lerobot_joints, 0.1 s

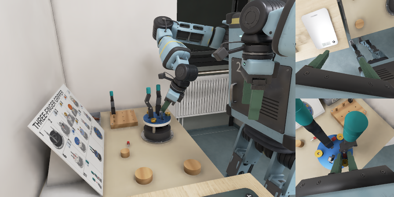R joints 113 29 -129 129 -114 85 -46, 361 -221 131, 32 -41 -85, -56 -81 18, 17. L joints 98 50 -74 134 -78 102 -129, 290 194 284, 0 0 -100, -57 -82 0, 94. Torso joints 520. Base. Camera 663 553 473, -26 -91 -33, -96 29 -4
{"right_j1.pos": 113.3, "right_j2.pos": 29.1, "right_j3.pos": -129.2, "right_j4.pos": 128.9, "right_j5.pos": -113.6, "right_j6.pos": 84.7, "right_j7.pos": -45.5, "right_grip.pos": 16, "left_j1.pos": 97.8, "left_j2.pos": 50.4, "left_j3.pos": -74.0, "left_j4.pos": 134.2, "left_j5.pos": -77.6, "left_j6.pos": 101.6, "left_j7.pos": -129.4, "left_grip.pos": 86, "t1.pos": 520.3, "forward.pos": 0.0, "left.pos": 0.0, "turn_left.pos": 0.0}

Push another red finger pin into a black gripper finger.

{"right_j1.pos": 113.0, "right_j2.pos": 28.7, "right_j3.pos": -129.1, "right_j4.pos": 129.3, "right_j5.pos": -113.6, "right_j6.pos": 85.0, "right_j7.pos": -44.6, "right_grip.pos": 23, "left_j1.pos": 97.8, "left_j2.pos": 50.4, "left_j3.pos": -74.0, "left_j4.pos": 134.2, "left_j5.pos": -77.6, "left_j6.pos": 101.6, "left_j7.pos": -129.5, "left_grip.pos": 86, "t1.pos": 520.3, "forward.pos": 0.0, "left.pos": 0.0, "turn_left.pos": 0.0}
